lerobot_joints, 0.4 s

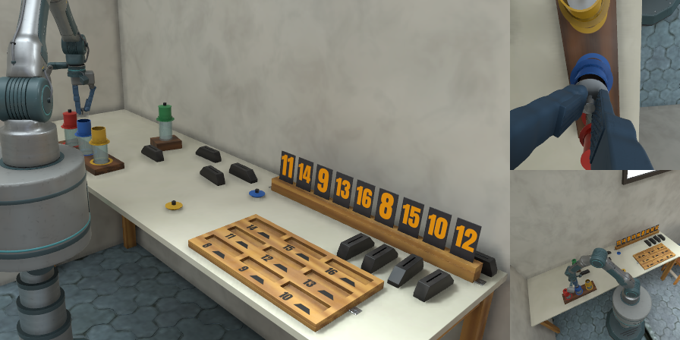R joints -57 32 105 0 42 -17, 320 452 196, 1 0 -100, -97 26 -1, 11. Torso joints 246. Base. Camera -272 -1480 740, 55 75 -37, 81 -58 3
{"j1.pos": -57.4, "j2.pos": 32.2, "j3.pos": 105.2, "j4.pos": -0.4, "j5.pos": 42.1, "j6.pos": -17.1, "grip.pos": 12, "t1.pos": 246.4, "forward.pos": 0.0, "left.pos": 0.0, "turn_left.pos": 0.0}

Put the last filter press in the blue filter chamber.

{"j1.pos": -57.5, "j2.pos": 32.8, "j3.pos": 105.3, "j4.pos": -0.1, "j5.pos": 41.6, "j6.pos": -17.3, "grip.pos": 9, "t1.pos": 246.4, "forward.pos": -0.1, "left.pos": -0.1, "turn_left.pos": 0.0}
